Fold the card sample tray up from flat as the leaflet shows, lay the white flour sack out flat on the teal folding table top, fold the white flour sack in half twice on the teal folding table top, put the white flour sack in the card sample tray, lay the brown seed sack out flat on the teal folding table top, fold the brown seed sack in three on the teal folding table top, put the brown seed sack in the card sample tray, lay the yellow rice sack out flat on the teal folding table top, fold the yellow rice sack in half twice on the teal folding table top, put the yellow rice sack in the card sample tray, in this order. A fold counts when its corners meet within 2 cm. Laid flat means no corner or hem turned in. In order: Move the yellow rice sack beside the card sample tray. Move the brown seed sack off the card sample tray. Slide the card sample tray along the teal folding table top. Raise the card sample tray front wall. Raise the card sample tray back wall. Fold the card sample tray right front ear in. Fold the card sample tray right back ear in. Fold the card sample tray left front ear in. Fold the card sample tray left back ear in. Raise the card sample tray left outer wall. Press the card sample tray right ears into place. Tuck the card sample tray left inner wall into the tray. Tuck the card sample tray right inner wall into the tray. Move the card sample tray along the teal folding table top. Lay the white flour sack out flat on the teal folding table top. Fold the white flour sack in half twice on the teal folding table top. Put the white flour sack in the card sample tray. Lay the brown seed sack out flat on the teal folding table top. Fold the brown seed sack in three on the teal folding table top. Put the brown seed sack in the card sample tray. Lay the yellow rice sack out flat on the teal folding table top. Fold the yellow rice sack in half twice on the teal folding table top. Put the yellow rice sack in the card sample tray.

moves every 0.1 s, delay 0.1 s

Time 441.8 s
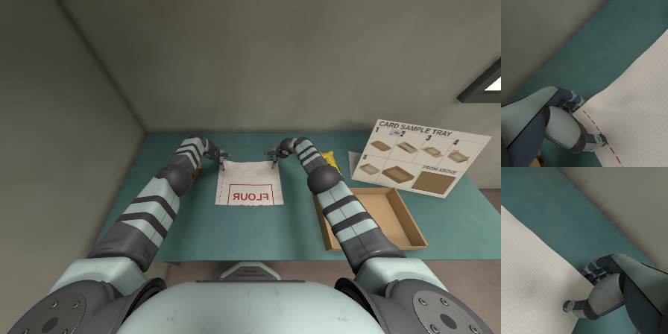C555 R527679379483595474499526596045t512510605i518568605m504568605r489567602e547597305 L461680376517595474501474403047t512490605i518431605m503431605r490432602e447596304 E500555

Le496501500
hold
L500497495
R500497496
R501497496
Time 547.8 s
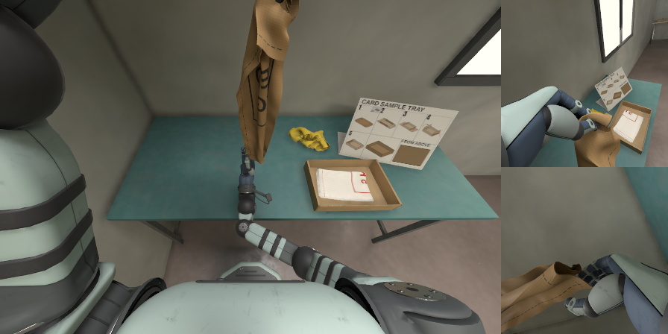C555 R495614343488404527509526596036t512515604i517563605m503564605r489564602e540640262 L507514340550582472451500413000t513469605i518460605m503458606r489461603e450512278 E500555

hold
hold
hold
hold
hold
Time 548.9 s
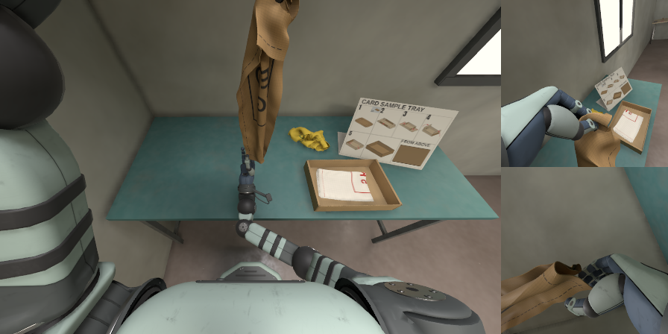C555 R495614343488404527509526596036t512515604i517563605m503564605r489564602e540640262 L507514340550582472451500413000t513469605i518460605m503458606r489461603e450512278 E500555

hold
hold
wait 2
R502499498t500501500i500499500m500499500r500499500
R504499498t500504500i500495500m500495500r500496500
R505500498t500505500i500495500r500495500
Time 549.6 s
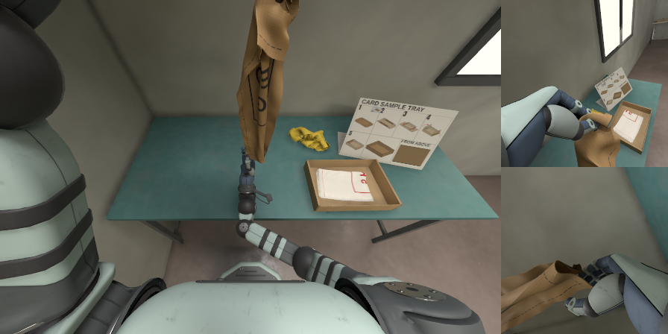C555 R496614343488404527509526596035t512516604i517563605m503563605r489563602e540640262 L507514340550582472451500413000t513469605i518460605m503458606r489461603e450512278 E500555

R505500498i500494500m500495500r500495500
R505500497t500504500i500494500m500495500r500495500e503502496
R505500497t500504500i500494500m500495500r500496500
Rt500504500i500494500m500495500r500495500
Rt500504500i500494500m500495500r500496500
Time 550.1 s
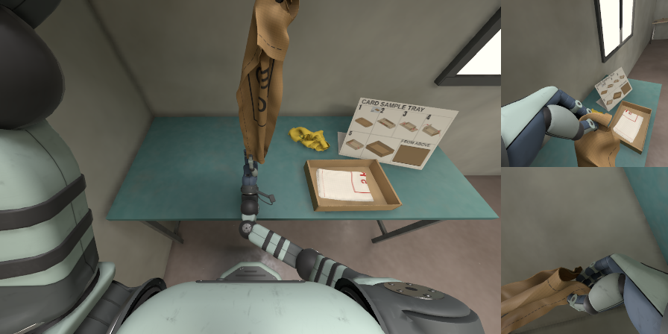C555 R498614342488404527509526596019t513522604i517553606m503555605r489556602e543641260 L507514340550582472451500413000t513469605i518460605m503458606r489461603e450512278 E500555

Rt500504500i500494500m500495500r500496500
Rt500504500i500494500m500495500r500495500
Rt500505500i500494500m500495500
Rt500505500i500493499m500495500r500495500
R501499499t500505500i500493498m500495500r500495500
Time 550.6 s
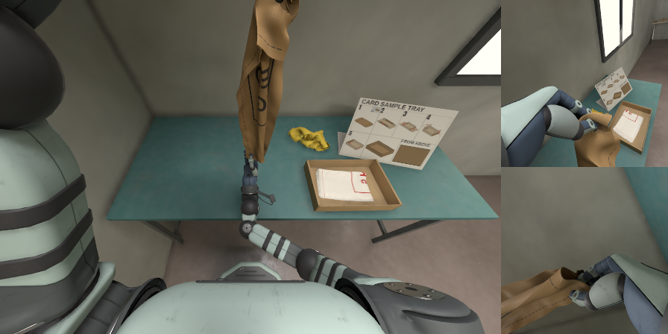C555 R498614342488404527509526596005t513528605i518545606m503547605r489549602e543641260 L507514340550582472451500413000t513469605i518460605m503458606r489461603e450512278 E500555

Rt500505500m500494500r500495500
Rt500506500m500494500r500495500
Rt500507500m500494500r500495500
Rt500506499i500499500m500498499r500494500
Rt502523491i498488495m501493496
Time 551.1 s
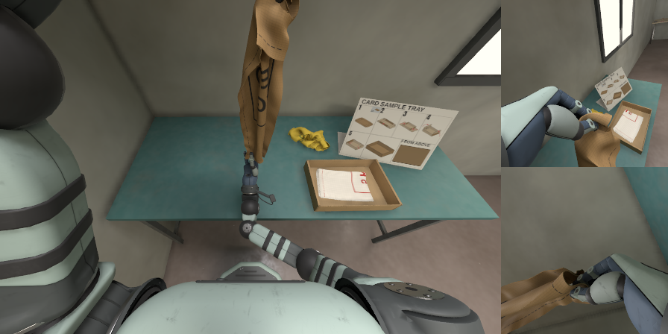C555 R498614342488404527509526596000t512531606i518543606m503541607r489541602e543641260 L507514340550582472451500413000t513469605i518460605m503458606r489461603e450512278 E500555

Rt505538478i497478488m502488492
Rt508545468i497472483m502484490
hold
Rt508542470
Rt507539471
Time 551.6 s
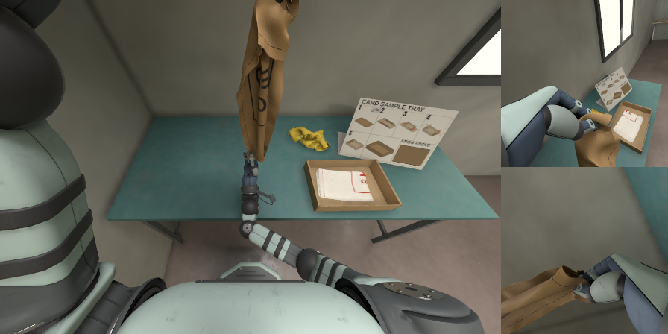C555 R498614342488404527509526596000t512537604i518541605m503540606r489538602e543641261 L507514340550582472451500413000t513469605i518460605m503458606r489461603e450512278 E500555

hold
Rm502485491
hold
hold
hold
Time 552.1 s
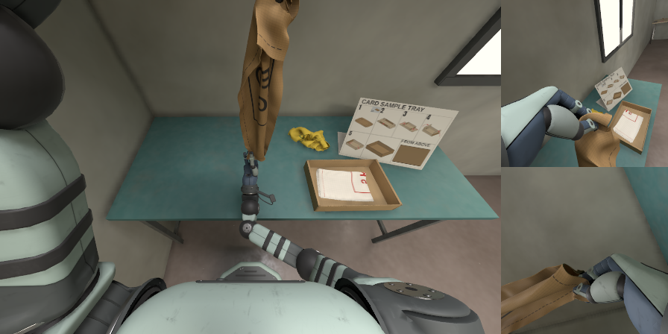C555 R498614342488404527509526596000t512537604i519542605m503540606r489538602e543641260 L507514340550582472451500413000t513469605i518460605m503458606r489461603e450512278 E500555

hold
hold
hold
hold
hold
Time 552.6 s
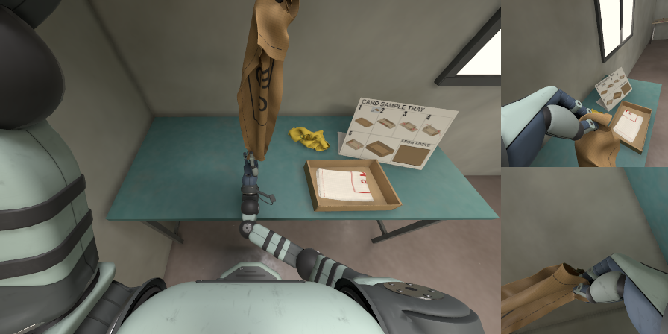C555 R498614342488404527509526596000t512537604i519542605m503540606r489538602e543641260 L507514340550582472451500413000t513469605i518460605m503458606r489461603e450512278 E500555

hold
R513492498500495487500e543501503 L486512498502497501500
R525485496500490474500 L472524496503494502500
R529482495500488468500 L465527494505493502500
R529481495500488467500 L465527494506493502500
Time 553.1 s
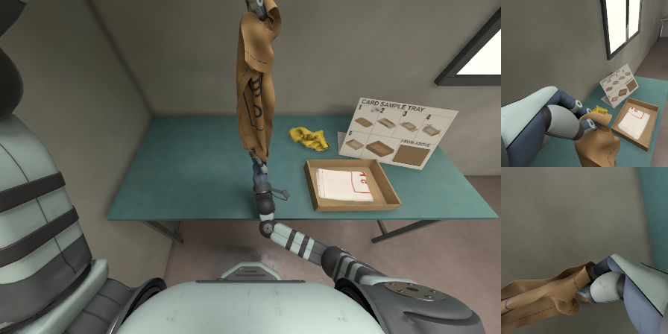C555 R504611342463411525506524597000t512538604i519542605m503540606r489538602e561640262 L500521340550584477456502410000t513469605i518460605m503458606r489461603e438513279 E500555

R528481494501488467500 L464528494505492502500
R528480494501488467500e576440501 L464529494504492502500
R528480495501487467500e565434496 L465529494505493502500
R527480495501487467500e553431493 L466529494505493503500
R525480496501488467500e541434489 L465530495504493503500
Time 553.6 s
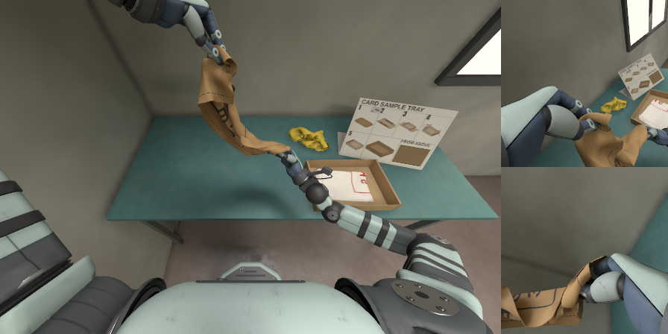C555 R518601340414450509498522598000t512539603i519542606m503540606r489538602e606612265 L480537338549587493470510405000t512469605i518460605m503458606r489461603e407526279 E500555

R523479497501488466500t507537473e529440488 L465530495504493502500
R519476497501488466500e518450492 L467532496504493502500
R515475497500488466500 L472535497504493502500
R511473497500489469500 L478540498502494499500
R508473498500491472500 L484544500500495496500
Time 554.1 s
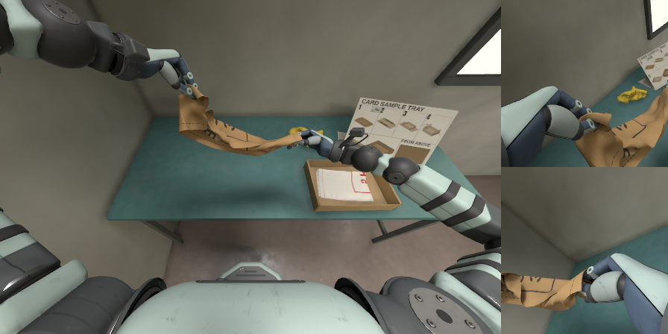C555 R529590338401509489491525596000t512541603i519543606m503540606r489538602e620582261 L463555337546589507482516403000t512469605i518460605m503458606r489461603e390539272 E500555

R503472499500492475500 L491548502498495493500m501515491
R499469498500493477500 L497552503497496491500
R495467497500493477500 L501554503497497490500
R492466497500493478500 L502555503497497491500
R490465497500494478500 L503557503497496491500
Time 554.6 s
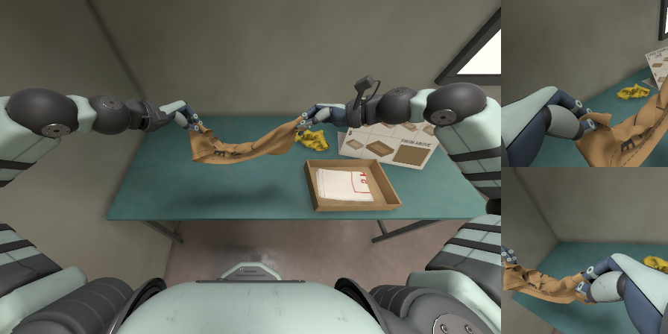C555 R530574337416549475489529595000t513541602i519543606m503541606r489538602e615567274 L461584339557582507492514401000t512469605i518460605m504458606r489461603e380555267 E500555

R489464497500494477500e463443527 L504558503497496490500
R488464497500493478500e459436516 L504557503497496490500
R488466496500494479500e456436505 L503554503497496491500
R493477496500496486500e468456500 L501535502498498494500
R499490498 L500511500
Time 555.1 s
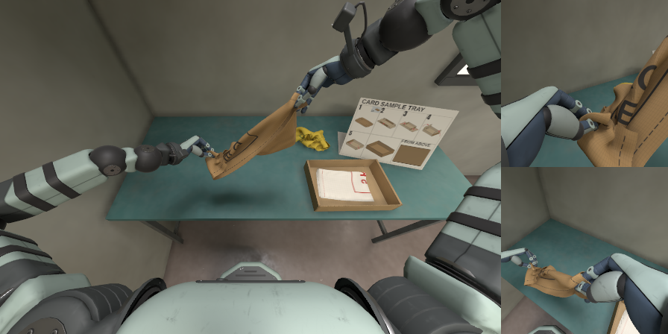C555 R524556335444576467490534594000t513541602i519543606m503541606r489538602e595537284 L463614341570571507501508400000t512469605i518460605m504458606r489461603e378570266 E500555

R503498499t507534474 L502500499
R504500499500500500500
hold
hold
hold
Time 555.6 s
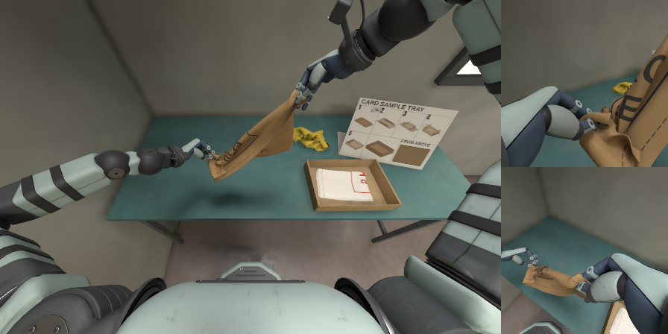C555 R524556335446577466490534593000t513541602i519543606m503541606r489538602e592533284 L463615341570571507501509400000t512469605i518460605m504458606r489461603e378572266 E500555

R499498498 Lt507457471
R500496498501501499500 L498501498499500498500t506462478i497521488m501510493r500497500
R500494498501501498500 L495502497499500496500t502486494i499499499m500494499r499486501
R499492498501501497500 L493502497498500496500t500515500i500477501m500477499r499471501
R498492498501501497500 L493502496498500496500t500524500i500472500m502473500r499474500
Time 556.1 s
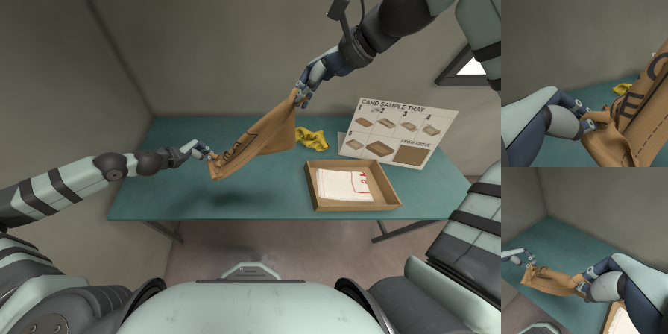C555 R524554335447578467492534594000t513541602i519543606m503541606r489538602e591532284 L462616341573568506501507400000t512467604i518456606m501454606r488452603e377572264 E500555

R498492498501501497500 L493502496498500495500t500528500i500474499m502479499r501486499
R498492498501501497500 L493502497498500495500t500515500i500487499r502492498
R498493499501501497500 L494502497498500496500t500505500m500497500
R498493499501501497500 L494502497498500496500
R497493499501501497500e490487494 L495502496498501495500t500499500r500499500
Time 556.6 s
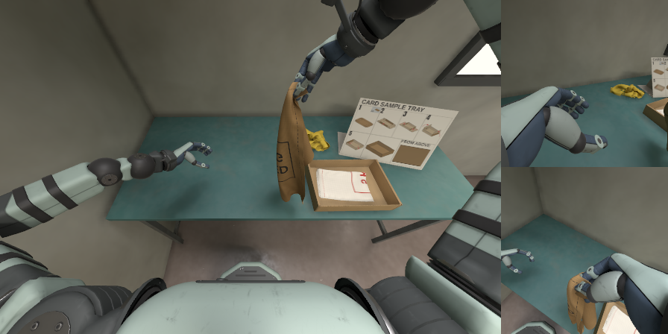C555 R523551335451582470496532595000t513541602i519543606m503541606r489538602e587526282 L458617339579562503502503400051t512493605i518429605m503429605r490429602e376573261 E500555

R496493500502503496500e488486493 L496502493498501494500
R493493501504510494500e485484491 L500503487498500488500
R490493503507517492500e479479488 L504504481499500480500
R487494504508521491500e471475486 L506505477500500476500
R485495504508522490500e464476486 L507505476500500476500
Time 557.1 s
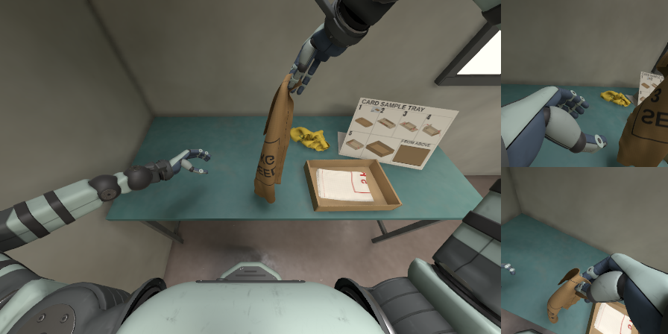C555 R518547337456589485517525595000t513541602i519543606m503540606r489538602e579517277 L458618333591541501501500400051t512492605i518429605m503429605r490429602e374576255 E500555

R488501505507517492500e469482490 L509506480500498480500
R492509505505511496500e481491494 L511506487500496486500
R498517504502506498500e492497498 L515506494501495492500
R501520503e498500500 L516506498501494496500
R500521502e501501501 L515506498500494497500
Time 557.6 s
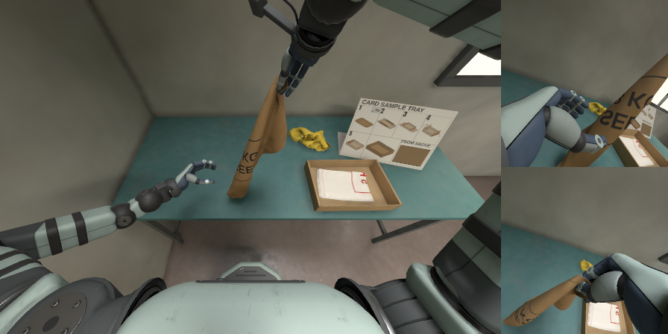C555 R514552341464593502541514590000t513541602i519543606m503540606r489538602e568509272 L465621327599515507507501400050t512492605i518429605m503429605r490429602e376583255 E500555

R498521500e502503504 L513506498500494496500
R497521500 L512505498500494496500
R497519501500500501500 L511505498500494497500
R499512500 L508504498
L504502499500498500500
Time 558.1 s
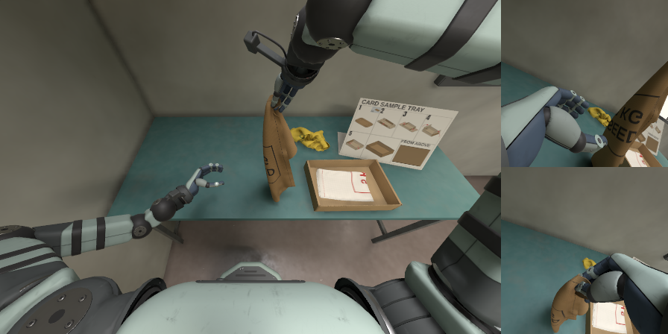C555 R512563342464593502541514590000t513541602i519543606m503540606r489538602e568511274 L471625326598509518518500402050t512492605i518429605m503429605r490429602e379590261 E500555

hold
hold
L500499498
hold
R502500500
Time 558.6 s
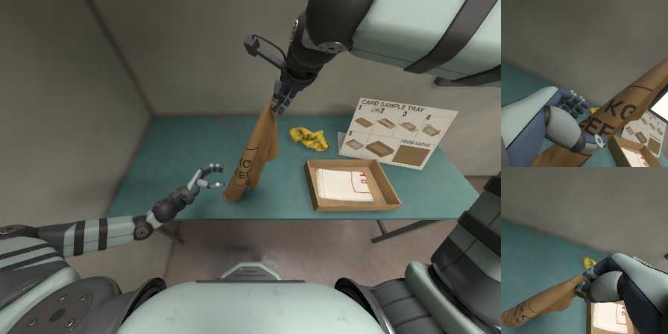C555 R512563342463593502541514590000t513541602i519543606m503540606r489538602e569511275 L471625326598509519519500402050t512492605i518429605m503429605r490429602e379591261 E500555

R503500500
hold
Ri495472483
hold
hold
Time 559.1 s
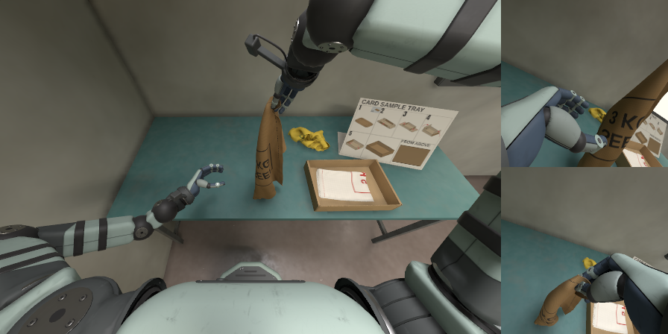C555 R512563343463593502541514590000t513541602i519543606m503540606r489538602e569511275 L471625326598509519519500402050t512492605i518429605m503429605r490429602e379591261 E500555

hold
hold
hold
hold
hold
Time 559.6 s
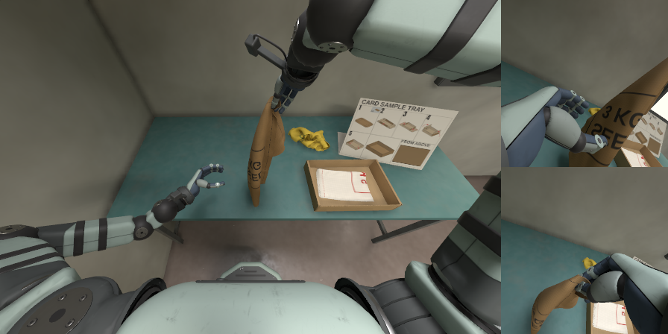C555 R512563343463593502541514590000t513541602i519543606m503540606r489538602e569511275 L471625326598509519519500402050t512492605i518429605m503429605r490429602e379591261 E500555

hold
hold
hold
hold
hold
